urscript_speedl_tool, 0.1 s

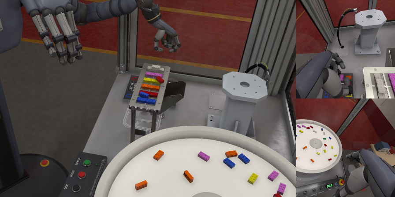R -153 339 588, 0 100 0, 68 0 -73, 96, tips 15 -12 123, 21 106 124, 4 106 125, -13 107 122, -28 104 102. L 111 720 1201, -5 91 -40, -97 -14 -20, 14, tips 17 -27 107, 17 -67 108, 6 -43 74, -10 -40 66, -21 -39 60. Base. Camera 1721, 4 62 78, 100 -6 0

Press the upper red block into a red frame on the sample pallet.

speedl(in_tool([0.000, 0.000, 0.000, 0.00, 0.00, 0.00]), a=5) # right
rq_move(0) # right
set_thumb([0.000, 0.000, 0.000]) # right
set_index([0.000, 0.000, 0.000]) # right
set_middle([0.000, 0.000, 0.000]) # right
set_ring([0.000, 0.000, 0.000]) # right
set_little([0.000, 0.000, 0.000]) # right
speedl(in_tool([0.180, 0.098, -0.054, 0.25, -0.08, -0.42]), a=5) # left
rq_move(218) # left
set_thumb([0.000, 0.000, 0.000]) # left
set_index([0.000, 0.000, 0.000]) # left
set_middle([0.000, 0.000, 0.000]) # left
set_ring([0.000, 0.000, 0.000]) # left
set_little([0.000, 0.000, 0.000]) # left
set_base([0.000, 0.000, 0.00])
